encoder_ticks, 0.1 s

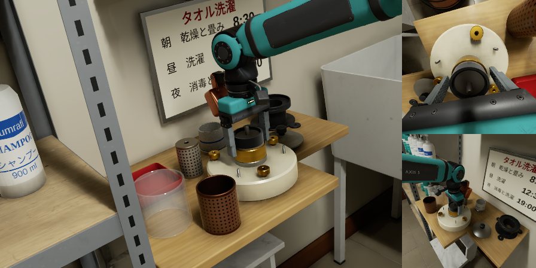R joints -6 6 102 0 72 10, 705 64 93, 0 0 -100, 7 100 0, 92. Camera 59 667 518, 74 -54 -40, -64 -75 -16
1983,2118,3207,2048,2865,2158,92

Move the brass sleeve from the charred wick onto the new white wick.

1984,2121,3217,2048,2851,2157,92
